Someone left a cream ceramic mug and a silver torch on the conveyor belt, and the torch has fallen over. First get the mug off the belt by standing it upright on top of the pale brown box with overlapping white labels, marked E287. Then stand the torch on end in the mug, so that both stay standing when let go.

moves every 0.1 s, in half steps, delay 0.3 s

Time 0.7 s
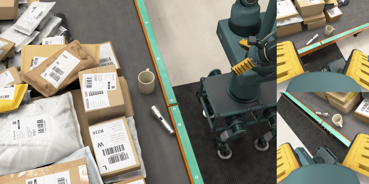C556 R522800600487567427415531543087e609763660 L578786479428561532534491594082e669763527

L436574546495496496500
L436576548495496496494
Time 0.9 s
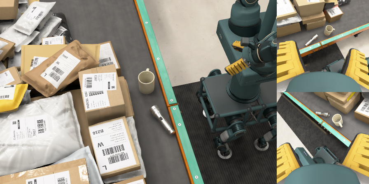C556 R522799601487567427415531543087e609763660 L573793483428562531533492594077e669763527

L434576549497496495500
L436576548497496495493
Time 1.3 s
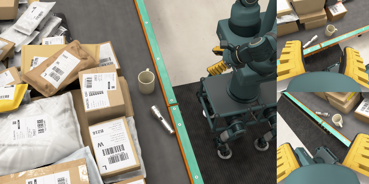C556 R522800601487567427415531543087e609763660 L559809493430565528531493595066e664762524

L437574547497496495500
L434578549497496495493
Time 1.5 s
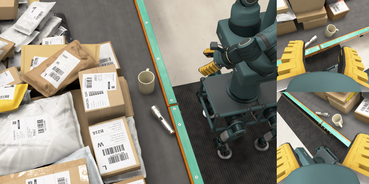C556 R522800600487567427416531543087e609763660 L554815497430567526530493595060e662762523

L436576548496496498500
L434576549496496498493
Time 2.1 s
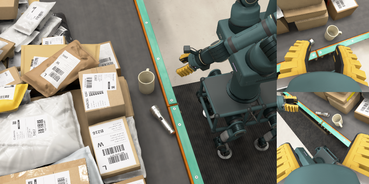C556 R522799601487567427415531543087e609763660 L533841513433571520525496597045e638764510

L438578545496496498500
L437584543495496496500
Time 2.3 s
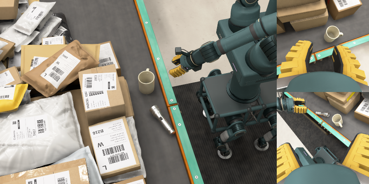C556 R522800600487567427416531543087e609763660 L526849518434573519524497597039e628766507

L440586536495496496500
L442586535497496495500
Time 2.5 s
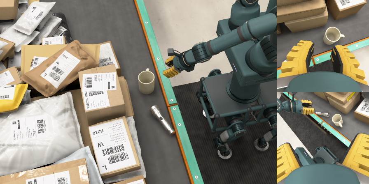C556 R522799601487567427415531543087e609763660 L519857523435574517523498597035e617768508

L448586529498496497500
L455580523
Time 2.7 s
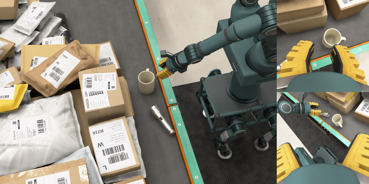C556 R522800600487567427416531543087e609763660 L515863526436575515522499598035e611770509

L467566515
L478548506
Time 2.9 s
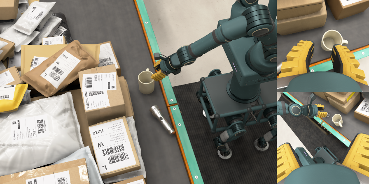C556 R522800601487567427416531543087e609763660 L508874530437576514520499598035e596776513

L489526502
L496512500
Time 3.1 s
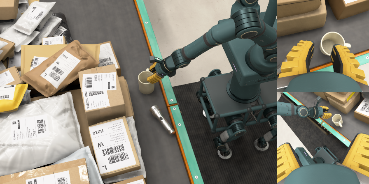C556 R522800601487567427416531543087e609763660 L504882532437576513520499598035e589781513

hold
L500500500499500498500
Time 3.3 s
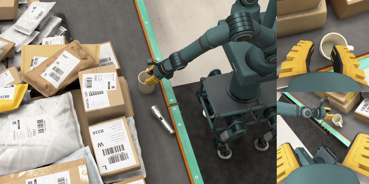C556 R522800601487567427416531543087e609763660 L503885532437576513520500598035e586783513

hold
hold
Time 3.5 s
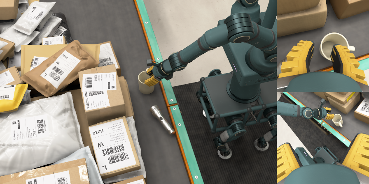C556 R522799601487567427415531543087e609763660 L502886532437576513520500598035e586784513

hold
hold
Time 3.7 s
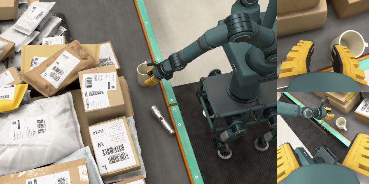C556 R522800600487567427415531543087e609763660 L502886533437577513520500598035e586783513

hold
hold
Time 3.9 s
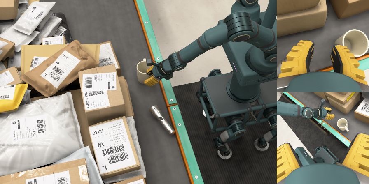C556 R522800601487567427415531543087e609763660 L502886533437577513520500598035e586783514

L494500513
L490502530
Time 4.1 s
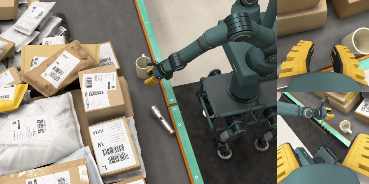C556 R522800600487567427415531543087e609763660 L502886533437577513520500598035e586783514

L483504550
L479506566
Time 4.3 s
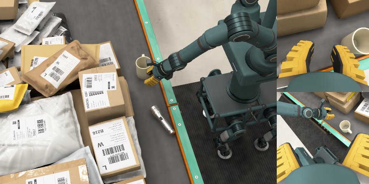C556 R522800601487567427415531543087e609763660 L502886533437577513520500598035e586783514

L473508579
L472514585
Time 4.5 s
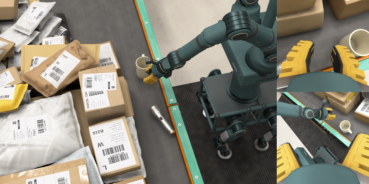C556 R522800600487567427416531543087e609763660 L500886538437577513520500598035e583784518

L479532569498498501500
L487548543
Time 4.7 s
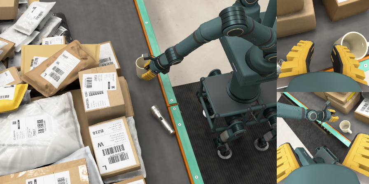C556 R522800600487567427415531543087e609763660 L498887546437577513520500598035e580784525

L494552520e467534511
L496542505e475530497
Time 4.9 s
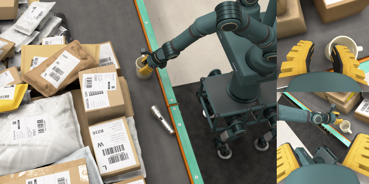C556 R522800601487567427415531543087e609763660 L495889554437577512519500598035e576786532

L500532500e483522492
L502526499e487518494
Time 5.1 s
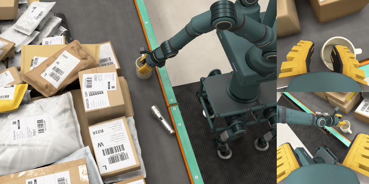C556 R522800600487567427415531543087e609763660 L494895556437577512519501598035e573790534

L500514500e493510497
L500506500e498504497
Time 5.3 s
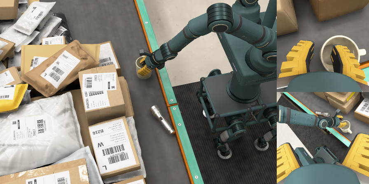C556 R522800601487567427416531543087e609763660 L494899556437577512519501598035e571792533

Le501500497
L502500499500500500465
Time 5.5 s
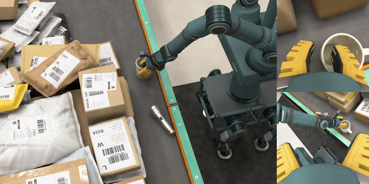C556 R522800601487567427416531543087e609763660 L494901556437577512519501598035e570794533

hold
hold
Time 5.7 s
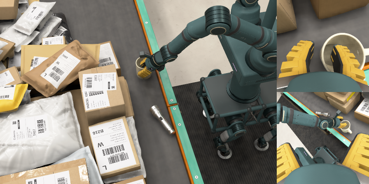C556 R522800601487567427415531543087e609763660 L494901556437577512519501598035e570794533

hold
hold
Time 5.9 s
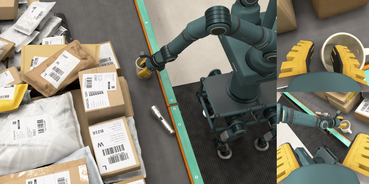C556 R522800600487567427415531543087e609763660 L494901556437577512519501598035e570794533

hold
hold
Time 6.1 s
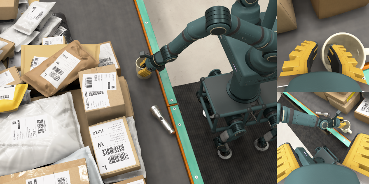C556 R522800600487567427415531543087e609763660 L494901556437577512519501598010e570794532

hold
L498486501
